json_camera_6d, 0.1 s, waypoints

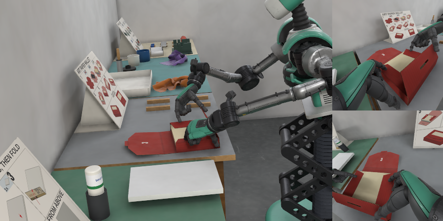R 96 18 1687, 29 83 -47, -93 35 5, 67, tips 17 -13 123, 15 95 125, 6 44 75, -10 40 66, -21 39 59. L 118 105 1498, 9 64 76, 95 18 -27, 69, tips 15 12 123, 16 -99 126, 6 -44 75, -10 -40 66, -21 -39 60. Base. Camera 618, -8 -95 -31
{"right": {"position": [0.096, 0.018, 1.687], "rotation": [-0.207, -0.426, -0.881, -0.934, 0.354, 0.048], "gripper": 0.067, "thumb": [0.017, -0.013, 0.123], "index": [0.015, 0.095, 0.125], "middle": [0.006, 0.044, 0.075], "ring": [-0.010, 0.040, 0.066], "little": [-0.021, 0.039, 0.059]}, "left": {"position": [0.118, 0.105, 1.498], "rotation": [0.312, -0.747, 0.587, 0.946, 0.184, -0.268], "gripper": 0.069, "thumb": [0.015, 0.012, 0.123], "index": [0.016, -0.099, 0.126], "middle": [0.006, -0.044, 0.075], "ring": [-0.010, -0.040, 0.066], "little": [-0.021, -0.039, 0.060]}, "base": [0.000, 0.000, 0.000]}

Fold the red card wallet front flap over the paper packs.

{"right": {"position": [0.078, 0.033, 1.691], "rotation": [-0.066, -0.391, -0.918, -0.985, 0.173, -0.003], "gripper": 0.069, "thumb": [0.018, -0.011, 0.123], "index": [0.013, 0.101, 0.124], "middle": [0.006, 0.043, 0.076], "ring": [-0.010, 0.040, 0.066], "little": [-0.022, 0.038, 0.060]}, "left": {"position": [0.119, 0.109, 1.498], "rotation": [0.305, -0.749, 0.588, 0.946, 0.170, -0.275], "gripper": 0.065, "thumb": [0.015, 0.012, 0.123], "index": [0.014, -0.093, 0.127], "middle": [0.007, -0.043, 0.076], "ring": [-0.010, -0.040, 0.066], "little": [-0.021, -0.039, 0.060]}, "base": [0.000, 0.000, 0.000]}
